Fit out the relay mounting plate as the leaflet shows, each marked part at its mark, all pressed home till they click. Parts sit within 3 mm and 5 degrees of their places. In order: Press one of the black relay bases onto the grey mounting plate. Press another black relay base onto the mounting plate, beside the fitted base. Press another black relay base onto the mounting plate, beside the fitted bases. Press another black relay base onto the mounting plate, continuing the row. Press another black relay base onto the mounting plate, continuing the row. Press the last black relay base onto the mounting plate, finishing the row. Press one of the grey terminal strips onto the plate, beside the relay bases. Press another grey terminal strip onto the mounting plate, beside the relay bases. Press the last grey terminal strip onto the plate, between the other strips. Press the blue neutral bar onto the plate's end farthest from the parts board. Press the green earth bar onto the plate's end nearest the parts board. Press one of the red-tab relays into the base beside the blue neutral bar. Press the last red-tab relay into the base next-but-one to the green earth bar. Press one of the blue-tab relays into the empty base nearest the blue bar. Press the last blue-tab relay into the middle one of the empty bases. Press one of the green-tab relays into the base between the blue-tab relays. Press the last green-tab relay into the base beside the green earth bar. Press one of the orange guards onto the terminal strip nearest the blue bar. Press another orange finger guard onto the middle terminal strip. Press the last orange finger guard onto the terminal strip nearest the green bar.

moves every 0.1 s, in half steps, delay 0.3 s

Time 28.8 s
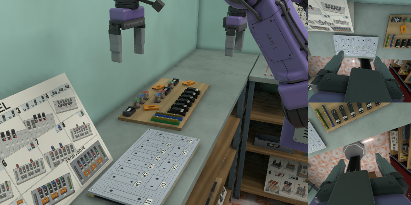C523 R572577538500600500553500585094e650528570 L481562467500600500553500585094e542509409

hold
B500500503
B500500511
B499500523
L499500497 B498500534
B498500544
R500498496 L501500494 B498500553
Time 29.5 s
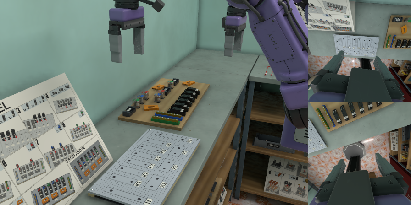C523 R570577537500600500551500586094e648528570 L481562464500600500551500586094e542509408

R499500497 B498500562
B497500569
R498500499 L499500497 B497500574
B497500578
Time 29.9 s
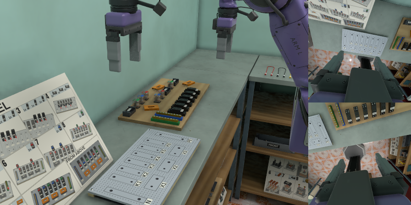C523 R560577528500600500539500592094e634528571 L481562443500600500539500592094e549509397

B497500580
R501500498 B496500581
B497500580
B497500578
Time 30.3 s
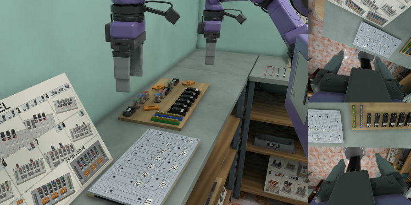C523 R545577510500600500517500599094e609528569 L487562409500600500517500598094e563509381

B497500574
B497500568
B498500560
L501498503 B498500551
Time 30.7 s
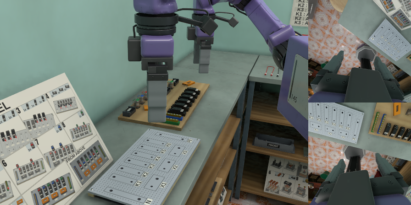C523 R534577488500600500494500600094e582528560 L501562377500600500494500600094e582509366

B498500542
B498500532
R500500504 L498500504 B499500521
B500500510
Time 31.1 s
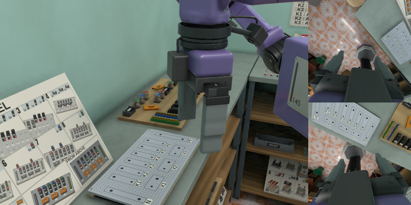C523 R530577470500600500477500597094e564528549 L516562356500600500477500597094e599509359

hold
L497500503
hold
hold
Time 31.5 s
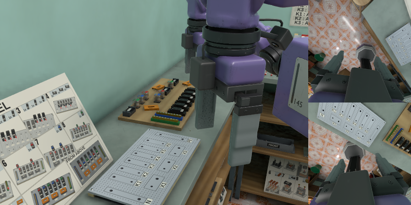C523 R529577465500600500472500596094e557528544 L522562350500600500472500596094e605509357

hold
R493510515500506500460
R484520535500512500460
R474538565500516500460
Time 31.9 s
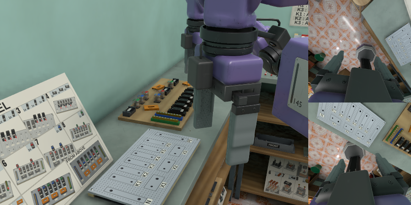C523 R529577465500600500472500596094e557528544 L521562350500600500472500596094e605509357

R469550587500518500480
R468558604500520500500e524582573
R472562610500522500500e530596573
R479564613502524501500e538606570
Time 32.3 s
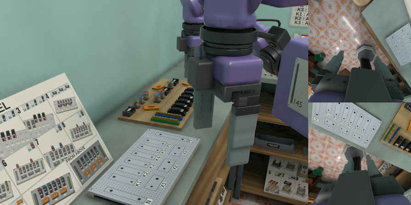C523 R526581473500600500479500598033e559531549 L521562350500600500472500596094e605509357

R488564613502526501500e544620562
R497562613503526499500
R502562615503526499500
R509564614503524499500e570634530
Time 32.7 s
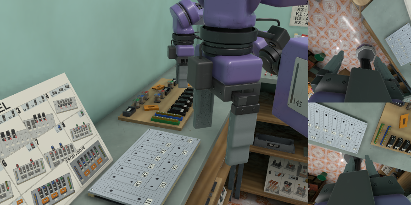C523 R521593493500600499493501600034e564548562 L521562350500600500472500596094e605509357

R514564614502524501500e583624520
R517564616502526501500
R518562614503528499500e591580504
R518556605503530499500e584554499
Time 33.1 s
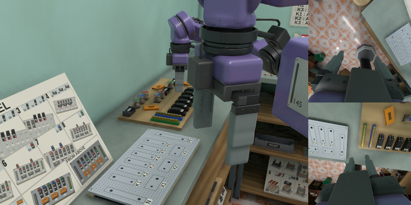C523 R521604514500600499509501600034e575573571 L521562350500600500472500596094e605509357

R516552595503530499500e574536497
R515552588503524499500e566526495
R513554583503516499500
R511552567
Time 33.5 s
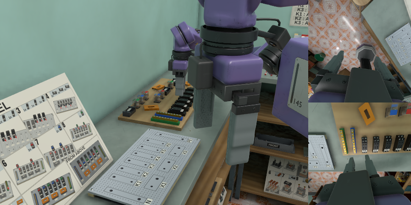C523 R524615534500600499526501597034e591590572 L521562350500600500472500596094e605509357

R507546547
R504530524
hold
hold
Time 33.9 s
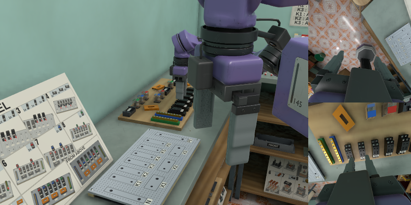C523 R527625547500600499535501594034e602596570 L521562350500600500472500596094e605509357

hold
hold
R497512501502502501500
R497526501
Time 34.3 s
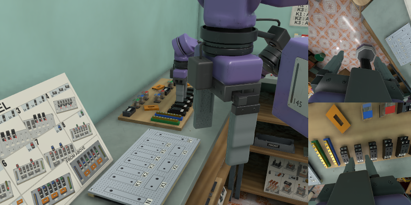C523 R527628549500600500535500594034e604599569 L521562350500600500472500596094e605509357

R497538501
R498540499
R498536499
R500526500
R500516500
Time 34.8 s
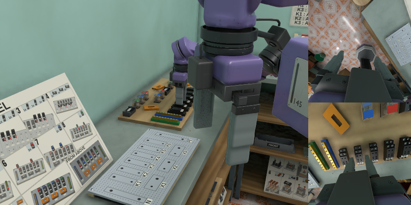C523 R526632549500600500536500593034e605601568 L521562350500600500472500596094e605509357

hold
hold
hold
R500498500500500500466
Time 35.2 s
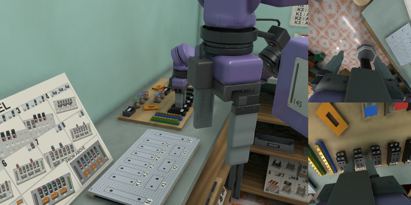C523 R526637550500600500536500593034e605604566 L521562350500600500472500596094e605509357

hold
hold
hold
hold
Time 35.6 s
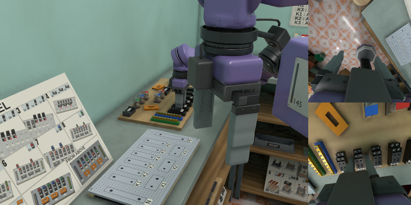C523 R526637549500600500536500593022e605604566 L521562350500600500472500596094e605509357

hold
R500486500
R500468500
R500438496
R496420485
R481430450e451438526
R464454411e426440521
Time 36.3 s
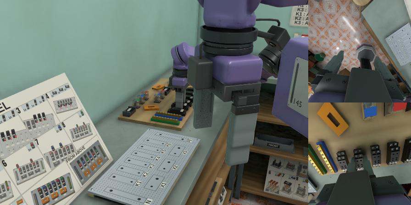C523 R526635549500600500536500593022e605603567 L521562350500600500472500596094e605509357

R453478386e410440514
R448492377500502500500e402430508
R448498377
R451500376497502501500
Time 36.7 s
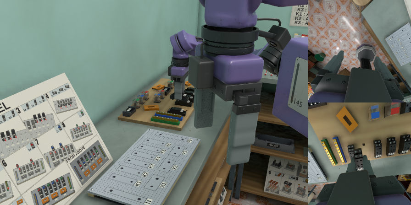C523 R523623542500600501536499593022e598592572 L521562350500600500472500596094e605509357

R451500376497502503500
R448502377
R448502377
R448502377497502501500
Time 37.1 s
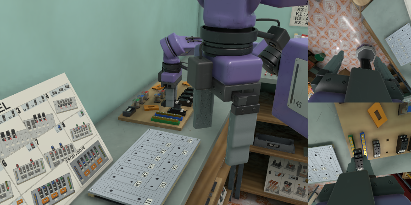C523 R514622519501600502536498593022e578576571 L521562350500600500472500596094e605509357

R449500376
R447500375497502503500
R447500375498502504500
R447500377e427470390
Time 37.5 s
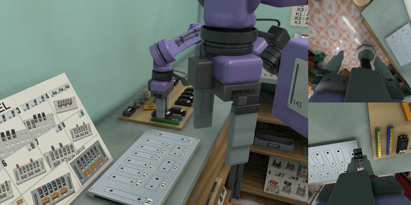C523 R505622497501600501538498593022e558556560 L521562350500600500472500596094e605509357

R447500375e433486386
R447502375497502503500e442496386
R449502376e451504381
R448500377e461508379
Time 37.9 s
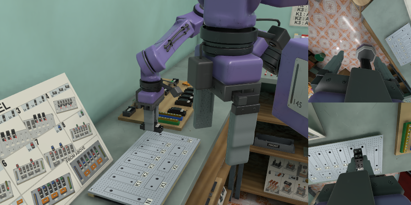C523 R496623474501600501539498592022e542546540 L521562350500600500472500596094e605509357

R448502377499502502500e468520373
R449504382e476530375
R456514399499502502500
R465522422
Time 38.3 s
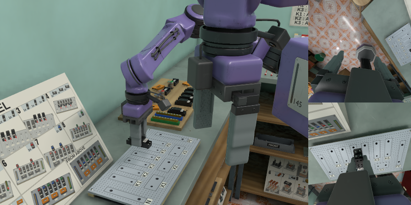C523 R487623451501600501540499592022e533546518 L521562350500600500472500596094e605509357

R478528457
R488526483
R494518499
R497508503499500502500
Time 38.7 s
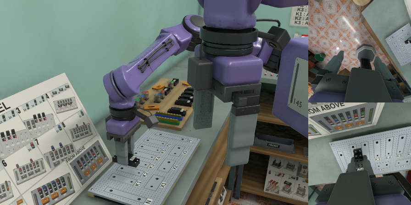C523 R479625432501600501541499591022e529552496 L521563350500600500472500596094e605509357

R499502502
hold
hold
R497512501
